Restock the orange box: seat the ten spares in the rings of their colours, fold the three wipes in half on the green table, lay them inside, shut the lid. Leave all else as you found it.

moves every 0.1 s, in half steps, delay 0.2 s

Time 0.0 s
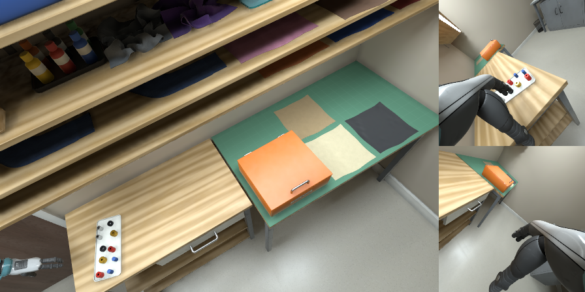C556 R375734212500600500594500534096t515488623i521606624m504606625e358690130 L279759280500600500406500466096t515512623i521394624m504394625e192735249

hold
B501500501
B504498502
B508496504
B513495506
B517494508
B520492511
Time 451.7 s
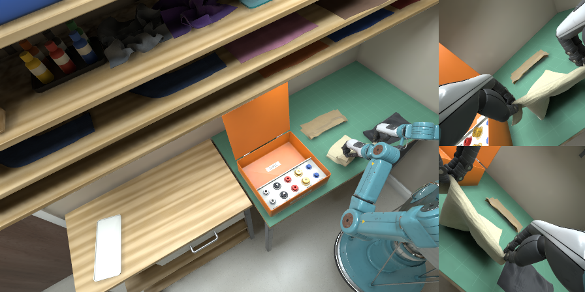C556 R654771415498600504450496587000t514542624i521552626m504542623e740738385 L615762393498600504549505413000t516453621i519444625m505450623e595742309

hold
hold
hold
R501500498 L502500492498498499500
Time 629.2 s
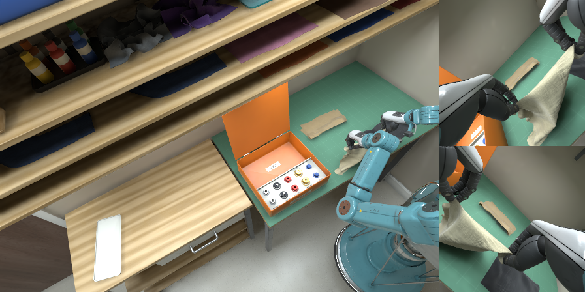C556 R657754421499600500449499586000t513536624i517547624m503545625e741723403 L619755400501600500540500408000t516453622i521441625m504452624e593736321

R487464498 L487466494500492500500e480484514
R489466499498502499500 L487466496500492500500e471476519
R489466499 L488466497e478480518
R491466500 L490466497500496500500e489486517
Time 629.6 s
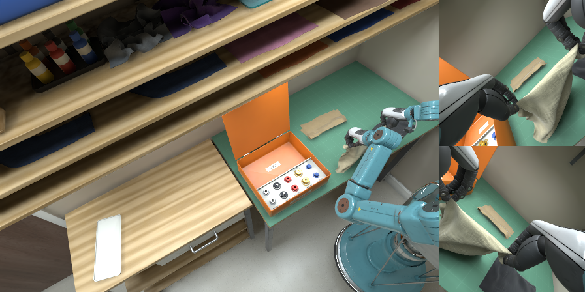C556 R655747420499600500450499587000t513536624i517547624m503545625e736721405 L616748399500600500545500411000t516453622i521441625m504452624e589733324

R493464501 L491464496
R493464501 L490464497
R493466501e481482515 L492464498498498499500
R493466501 L491464500e489480522
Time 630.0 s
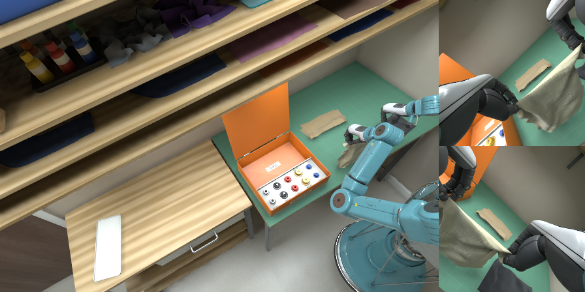C556 R653741420500600500450500587000t513536624i517547624m503545625e733720407 L614741398500600501547501412000t516453622i521441625m504452624e588731327

R492466503 L491464500500498500500e485476522
R492464503 L491464500e477468520
R495466502 L493466501500498500500e463454522
R496470503 L495470502e455446520
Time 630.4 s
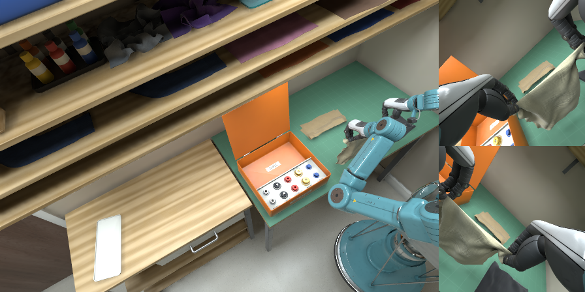C556 R651733420500600500450500587000t513536624i517547624m503545625e729717410 L612733398500600500548500412000t516453622i521441625m504452624e586727331

R496478503 L495478502500498500500e463456515
R497484501e493482510 L495484502e477468511
R500492500e498486508 L497490501e488484505
R500496500e500492504
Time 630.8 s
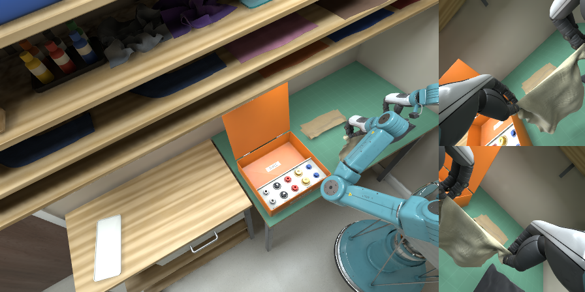C556 R650727421500600500450500587000t513536624i517547624m503545625e726713413 L611727399500600500549500413000t516453622i521441625m504452624e577717335

hold
hold
hold
hold
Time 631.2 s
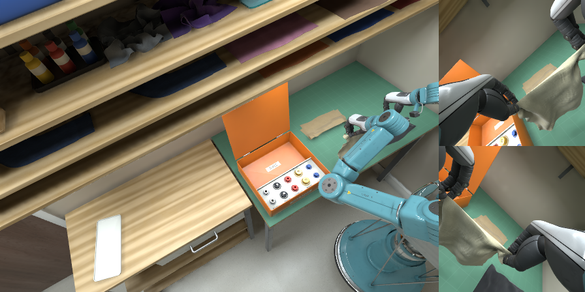C556 R650726421500600500450500587000t513536624i517547624m503545625e726712413 L611726399500600500549500413000t516453622i521441625m504452624e576716335

hold
hold
hold
hold
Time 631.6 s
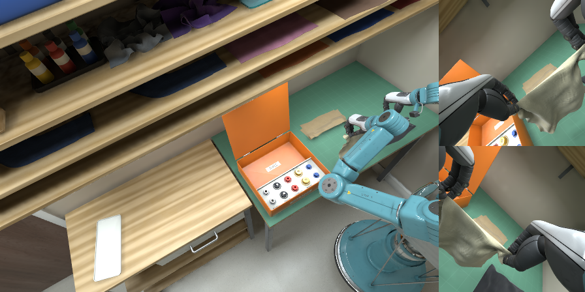C556 R650726421500600500450500587000t513536624i517547624m503545625e726712413 L611726399500600500549500413000t516453622i521441625m504452624e576716335

hold
hold
hold
hold
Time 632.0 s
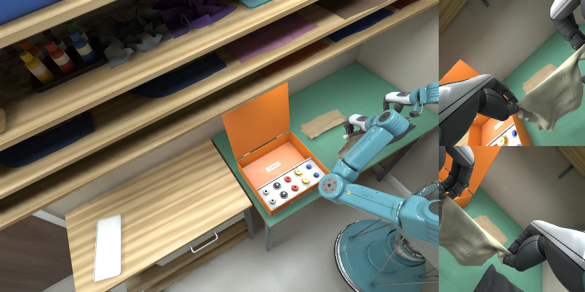C556 R650726421500600500450500587000t513536624i517547624m503545625e726712413 L611726399500600500549500413000t516453622i521441625m504452624e576716335

hold
hold
hold
R504500495 L503502495e496494500
R507502490e506492505 L506502487e489488499
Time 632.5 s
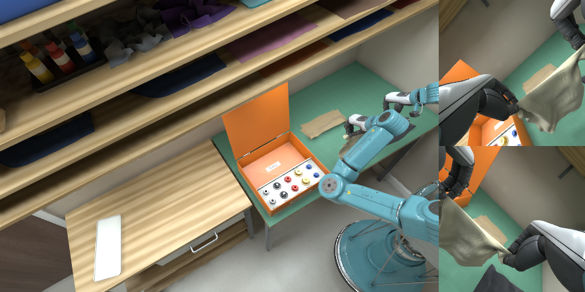C556 R650726421500600500450500587000t513536624i517547624m503545625e726712413 L611726399500600500549500413000t516453622i521441625m504452624e576716335

R510504480e511484510 L510504480e484482497
R512506475e514478512 L511506477498500499500e479480497
R514508471498502499500e515480510 L511508472e480480495
R515510469e513482509 L513510469e482482496
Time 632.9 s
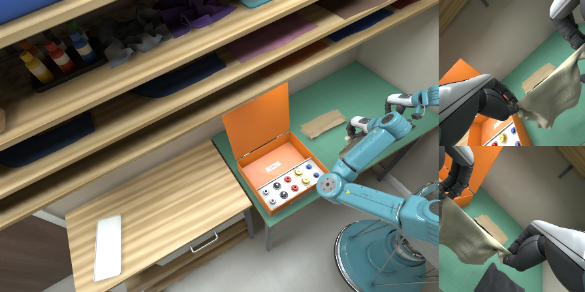C556 R652727417500600500450500587000t513536624i517547624m503545625e728710415 L612727395500600500549500413000t516453622i521441625m504452624e573713335

R515512469e513482509 L513512469498500499500e482482496
R515512469e512482508 L515514469e487484496
R515514469e510482507 L514514471e488488497
R514514471499500497500e507482508 L514514471498500499500e491490496
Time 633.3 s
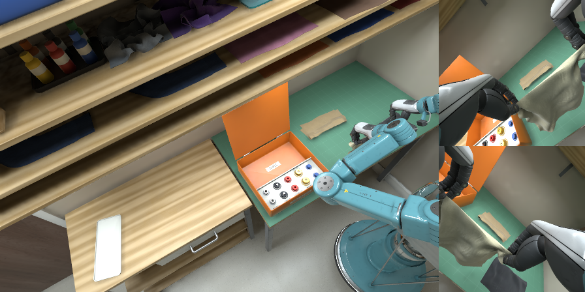C556 R655729412500600499451501587000t513536624i517547624m503545625e730707416 L615729389501600499549499413000t516453622i521441625m504452624e570710334

R514516471495500496500e505482507 L512516470495500497500e493492496
R514518471493500496500e505482507 L512518470493500496500e493494496
R514522471491500496500e505484507 L512520470491500496500e493494496
R514522471491500496500e502484505 L511522472491500496500e490490497
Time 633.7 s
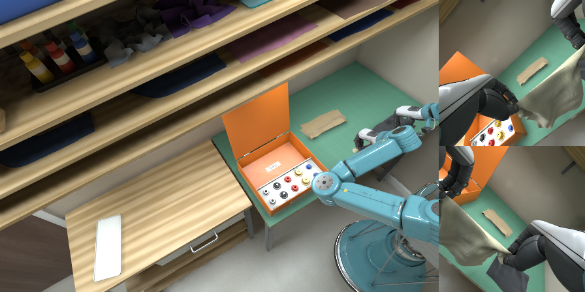C556 R658733405502600497451504587000t513536624i517547624m503545625e732702418 L618733382502600497549496413000t516453622i521441625m504452624e567708332

R511524474491500496500e502486505 L511524474491500496500e488486497
R509526478491500496500e502496501 L508526475491500496500e488486497
R509528482493500496500 L507528481493500496500e488484497
R509530487493500496500 L506530487493500496500e488484497
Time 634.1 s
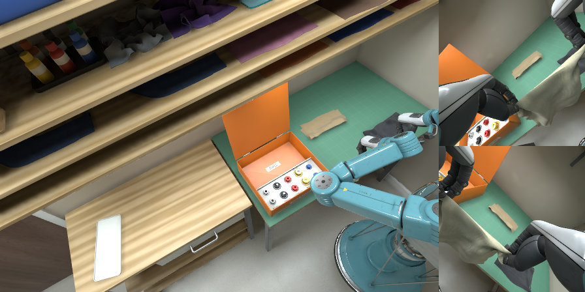C556 R661738399505599491451510587000t513536624i517547624m503545625e732700419 L621738376505599490549489414000t516453622i521441625m504452624e565705332

R504530491 L504530491e490484497
R504532493496500498500 L504532491496500498500e491486500
R504536493 L504536493e495498496
R504538495498500499500 L503538495498500499500e498510490
